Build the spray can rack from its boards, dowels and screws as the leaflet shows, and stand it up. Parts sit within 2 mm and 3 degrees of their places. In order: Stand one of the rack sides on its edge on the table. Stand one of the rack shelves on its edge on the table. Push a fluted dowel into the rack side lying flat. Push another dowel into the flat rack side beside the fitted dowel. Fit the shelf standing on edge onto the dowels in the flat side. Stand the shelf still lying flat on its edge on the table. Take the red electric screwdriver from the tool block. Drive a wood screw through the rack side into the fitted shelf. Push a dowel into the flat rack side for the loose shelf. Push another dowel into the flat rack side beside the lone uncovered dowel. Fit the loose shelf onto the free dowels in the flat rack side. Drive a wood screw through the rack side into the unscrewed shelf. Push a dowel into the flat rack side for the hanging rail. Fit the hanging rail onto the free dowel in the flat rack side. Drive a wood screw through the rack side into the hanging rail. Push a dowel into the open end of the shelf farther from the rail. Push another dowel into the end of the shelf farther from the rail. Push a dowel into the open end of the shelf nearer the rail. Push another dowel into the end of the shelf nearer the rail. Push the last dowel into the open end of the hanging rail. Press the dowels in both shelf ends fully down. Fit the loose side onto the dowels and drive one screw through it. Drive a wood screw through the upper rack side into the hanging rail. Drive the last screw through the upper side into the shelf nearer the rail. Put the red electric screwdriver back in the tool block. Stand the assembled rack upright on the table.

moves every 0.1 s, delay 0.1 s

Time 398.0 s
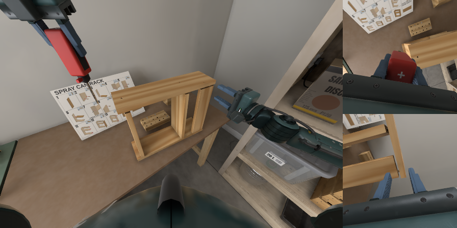C542 R541558348451499587501400500040e626562251 L431521332500597526600500501042e383498268 E500542

hold
hold
hold
hold
hold
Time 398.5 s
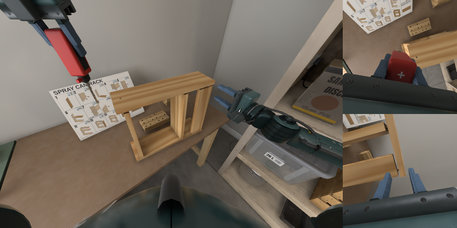C542 R541558348451499587501400500040e626562251 L431521332500597526600500501042e383498268 E500542

hold
L498499511500495500500
L496499525500489500500
L493500541500482500500
L492500550500477500500
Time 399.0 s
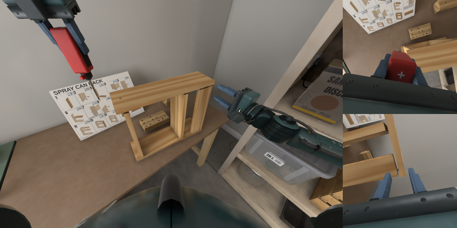C542 R541558348451499587501400500040e626562251 L429521339497597525599500511042e385498271 E500542

L493504552501475500500
L497509549501474500500e536496529
L502518542501474501500
L507525535501474501500
L512536527501475500500
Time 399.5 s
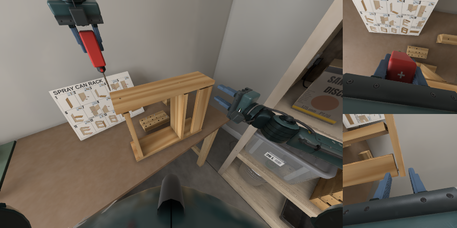C542 R541558348451499587501400500040e625562251 L428527364486597521584500554042e402496286 E500542

L517543521501475500500
L520548516500475500500
L521550515500477500500
L522551515500480500500
L522550515501484500500
